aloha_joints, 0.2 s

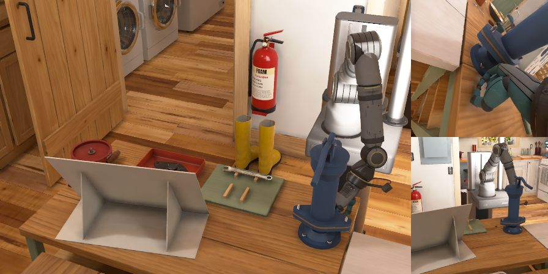R joints -14 32 13 130 89 -38 -39, 412 77 1, -5 -4 -100, 84 -55 -1, 3, tips 15 28 90, 16 50 91, 5 38 53. Torso joints 565. Base. Camera 1646 207 1035, -77 -36 -53, -41 91 -2
[-0.238, 0.551, 0.226, 2.270, 1.547, -0.666, -0.687, 0.04, 0.015, 0.028, 0.090, 0.016, 0.050, 0.091, 0.005, 0.038, 0.053, 0.565, 0.000, 0.000, 0.000]

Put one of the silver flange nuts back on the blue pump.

[-0.247, 0.482, 0.278, 2.221, 1.715, -0.731, -0.994, 0.00, 0.015, 0.032, 0.088, 0.016, 0.045, 0.089, 0.005, 0.038, 0.053, 0.565, 0.000, 0.000, 0.000]
